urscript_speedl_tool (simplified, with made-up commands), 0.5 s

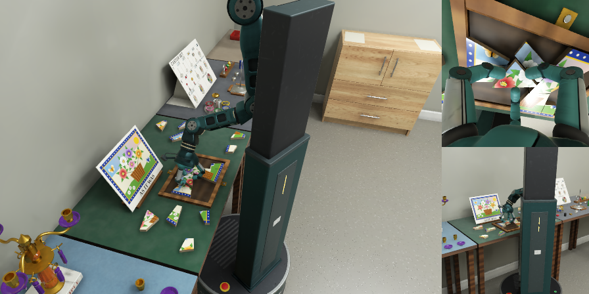R -122 926 951, 0 100 0, 49 0 87, 37, tips 0 -27 137, 23 13 136, -23 13 136. Base. Camera 952, 1 62 79, 100 -2 0

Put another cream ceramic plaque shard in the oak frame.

speedl(in_tool([0.006, -0.004, 0.010, 0.00, 0.00, 0.00]), a=5)
rq_move(217)
set_thumb([0.000, 0.000, 0.000])
set_index([0.000, 0.000, 0.000])
set_middle([0.000, 0.000, 0.000])
set_base([0.000, 0.000, 0.000])
